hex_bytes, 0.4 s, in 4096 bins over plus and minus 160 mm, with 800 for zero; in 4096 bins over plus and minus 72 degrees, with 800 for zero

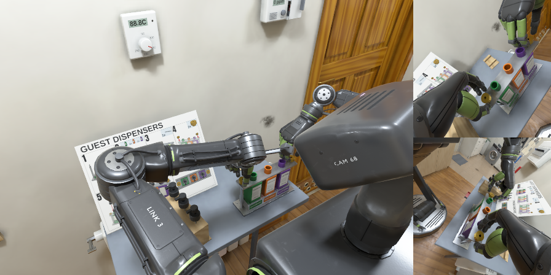R 275 573 685, -1 100 -1, -89 -1 -45, 30, tips 15 24 124, 23 69 125, 6 69 125, -10 40 66, -22 40 59. L 91 574 582, 0 100 0, 12 0 -99, 29, tips 17 -25 124, 24 -70 125, 5 -68 125, -10 -41 60, -22 -39 56. Base. Camera 1625, -2 58 82, 100 4 0

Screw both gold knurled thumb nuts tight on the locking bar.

7E77FA8627FF8033E9C4180A83C7FF80C7DE7FF8087E98028008008008008008008087EC8618067FE410C507EF7DC80D80382F80080283680780080184980A7FD828800800800
